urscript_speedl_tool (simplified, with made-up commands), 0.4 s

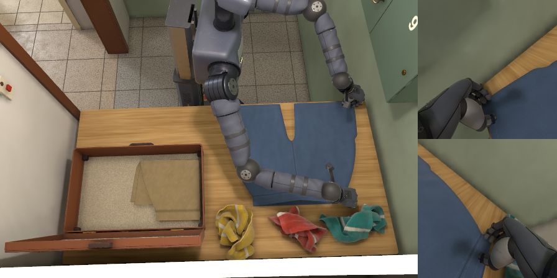R 527 1378 253, 1 100 0, 100 -1 2, 30, tips 15 24 125, 21 69 126, 4 69 125, -12 70 122, -27 72 109. L 632 1379 686, 0 100 0, -100 0 2, 30, tips 15 -24 124, 21 -69 125, 4 -69 126, -12 -70 122, -27 -72 109. Base. Camera 1402, -2 94 35, 100 2 0

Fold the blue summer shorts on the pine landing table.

right: speedl(in_tool([0.000, 0.000, 0.009, 0.00, 0.00, 0.00]), a=5)
right: rq_move(175)
right: set_thumb([0.000, 0.000, 0.000])
right: set_index([0.000, 0.000, 0.000])
right: set_middle([0.000, 0.000, 0.000])
right: set_ring([0.000, 0.000, 0.000])
right: set_little([0.000, 0.000, 0.000])
left: speedl(in_tool([0.001, 0.000, 0.006, 0.00, 0.00, 0.00]), a=5)
left: rq_move(176)
left: set_thumb([0.000, 0.000, 0.000])
left: set_index([0.000, 0.000, 0.000])
left: set_middle([0.000, 0.000, 0.000])
left: set_ring([0.000, 0.000, 0.000])
left: set_little([0.000, 0.000, 0.000])
set_base([0.000, 0.000, 0.000])
